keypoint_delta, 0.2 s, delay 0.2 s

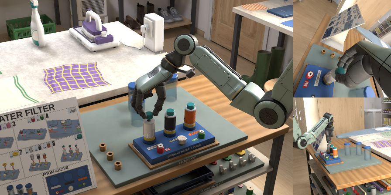R 14 754 1230, 0 100 0, -98 0 -21, 20, tips 20 38 149, 31 77 149, 8 77 149, -13 51 68. Base. Camera 927, 0 49 87, 100 0 0

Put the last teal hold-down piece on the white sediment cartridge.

R500513501486501497515501503t501509498i499495499m500495498r500499500
